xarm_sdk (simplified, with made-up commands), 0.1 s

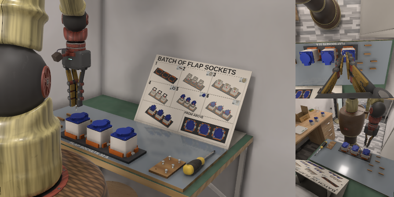R 511 338 157, 0 -1 -100, -1 100 -1, 8. Camera -309 -507 559, 79 53 -31, 57 -82 5
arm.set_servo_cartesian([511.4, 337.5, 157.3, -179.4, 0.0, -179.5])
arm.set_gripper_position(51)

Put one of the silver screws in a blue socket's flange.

arm.set_servo_cartesian([511.7, 368.5, 145.9, -179.9, 0.0, -179.5])
arm.set_gripper_position(35)
